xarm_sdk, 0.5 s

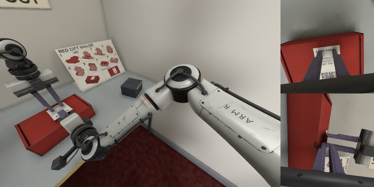R 451 280 102, 68 72 -16, 11 11 99, 10. L 516 345 93, 0 0 -100, 74 -68 0, 29. Base. Head -9 40. Camera 153 -13 432, 76 -11 -64, -15 -99 0
right.set_servo_cartesian([451.3, 279.9, 101.7, 99.0, -0.1, 136.5])
right.set_gripper_position(68)
left.set_servo_cartesian([516.3, 345.3, 92.6, -180.0, 0.0, 47.5])
left.set_gripper_position(195)
base.move(0.0, 0.0, 0.0)
head.move(-8.5, 40.1)

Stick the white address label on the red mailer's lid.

right.set_servo_cartesian([420.7, 243.5, 113.9, 99.0, -0.1, 136.4])
right.set_gripper_position(248)
left.set_servo_cartesian([516.7, 345.7, 89.7, -180.0, 0.1, 47.5])
base.move(0.2, 0.1, 0.0)
